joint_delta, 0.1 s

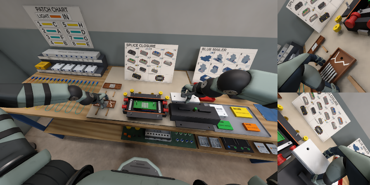R joints 140 48 56 124 65 5 -18, 480 -216 170, -1 0 -100, 100 0 -1, 53, tips 12 6 104, 20 72 105, 5 72 105, -8 36 47. L joints 137 52 23 122 33 22 -36, 483 288 37, 1 1 -100, -100 1 -1, 69, tips 13 2 105, 20 -80 106, 6 -80 105, -9 -34 55. Torso joints 672. Base. Head 6 49. Camera 132 8 583, 65 7 -75, 10 -99 0

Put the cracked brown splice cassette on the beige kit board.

R500500500500500500500485t501516498i499492500m500493499r500500500 L507500500501504496502501t500500500i500500500m500500500r500500500 B500500500
